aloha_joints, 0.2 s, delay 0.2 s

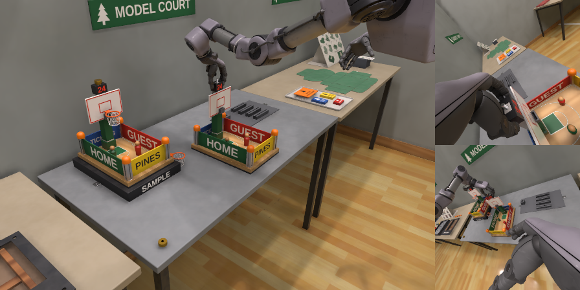R joints 1 50 128 97 -82 44, 349 -213 410, -57 67 -48, 82 38 -43, 96, tips 15 -12 123, 26 105 124, 5 106 125, -16 106 122, -40 102 103. L joints 53 8 46 40 -88 -72, 660 249 289, -1 0 -100, -36 93 0, 48, tips 14 -16 125, 23 -78 125, 5 -78 125, -12 -43 56, -28 -40 51. Torso joints 662. Base. Camera -505 947 753, 75 -45 -49, -51 -86 1
[0.920, 0.136, 0.802, 0.705, -1.544, -1.252, 0.50, 0.014, -0.016, 0.125, 0.023, -0.078, 0.125, 0.005, -0.078, 0.125, -0.012, -0.043, 0.056, -0.028, -0.040, 0.051, 0.010, 0.876, 2.235, 1.689, -1.435, 0.768, 1.00, 0.015, -0.012, 0.123, 0.026, 0.105, 0.124, 0.005, 0.106, 0.125, -0.016, 0.106, 0.122, -0.040, 0.102, 0.103, 0.662, 0.000, 0.000, 0.000]

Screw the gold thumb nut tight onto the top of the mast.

[0.902, 0.158, 1.018, 0.730, -1.689, -1.106, 0.55, 0.015, -0.016, 0.124, 0.024, -0.077, 0.125, 0.005, -0.078, 0.125, -0.012, -0.040, 0.066, -0.027, -0.037, 0.059, 0.009, 0.875, 2.235, 1.688, -1.435, 0.768, 1.00, 0.015, -0.012, 0.123, 0.026, 0.105, 0.124, 0.005, 0.106, 0.125, -0.016, 0.106, 0.122, -0.040, 0.102, 0.103, 0.662, 0.000, 0.000, 0.000]
